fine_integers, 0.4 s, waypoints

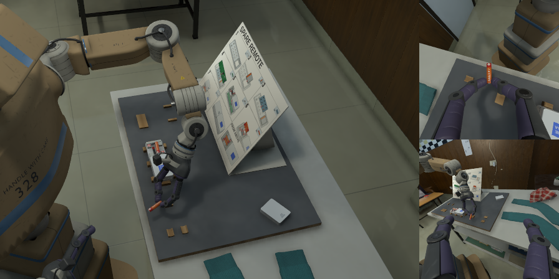R 358 -195 1061, 49 82 -31, 80 -56 -21, 126, tips 0 -74 146, 0 74 147. L 377 103 880, -24 -52 -82, -78 61 -16, 6, tips 0 11 146, 0 -11 147. Base. Camera 640 -684 2006, -12 68 -73, 97 23 5
35823,-19550,106106,-19307,-8244,-12320,12610,0,-7438,14612,0,7363,14674,37685,10336,88011,10901,-23861,5406,604,0,1145,14610,0,-1119,14695,0,0,0

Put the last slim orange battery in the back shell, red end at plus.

35832,-19570,106094,-19318,-8255,-12316,12610,0,-7436,14613,0,7360,14675,35081,15676,88901,4638,-26771,2829,0,0,692,14447,0,-220,14395,-4,6,0
